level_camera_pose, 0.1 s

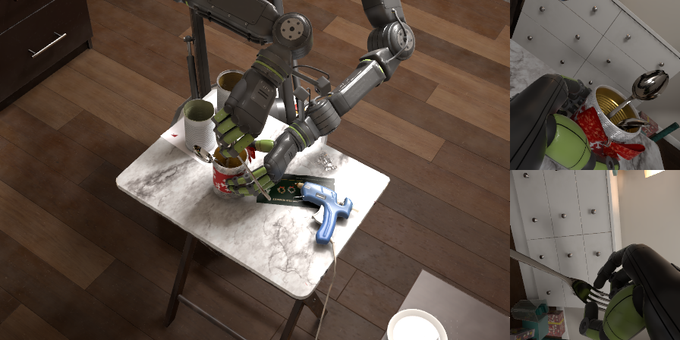R -25 799 713, -65 75 -9, -3 -15 -99, 10, tips 18 29 107, 18 63 109, 6 45 62, -10 42 56, -22 42 51. L -1 1000 833, -95 30 -1, -1 0 100, 75, tips 15 -1 125, 21 -91 126, 4 -92 126, -13 -91 122, -27 -89 109. Camera 1064, 3 77 64, 100 -5 0
R494700428435575491497485401010t500500500i500500500m500500500r500500500l500500500 L500750458405530499499500600075t500500500i500500500m500500500r500500500l500500500

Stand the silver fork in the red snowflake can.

R493697433428568485509488401000t501508497i502490495m500499501l501500501 L500750458405530499499500600061t501490501i500505501m500502500r500501500l500499500
